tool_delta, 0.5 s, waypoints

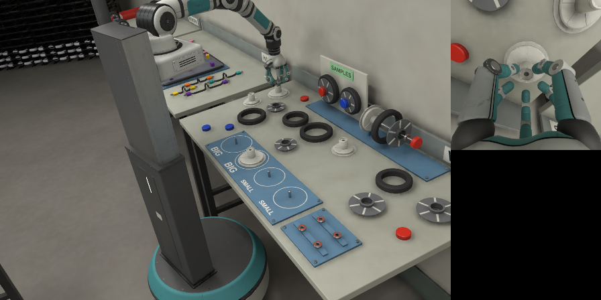R 129 881 2019, 0 100 0, -7 0 100, 47, tips 0 -31 147, 30 -10 146, 19 26 147, -18 25 147, -30 -10 146. Base. Camera 957, -9 53 85, 99 17 0

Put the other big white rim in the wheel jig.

R501499534500500500492t500506500i495502500m497495500r503496500l505501500 B500500500
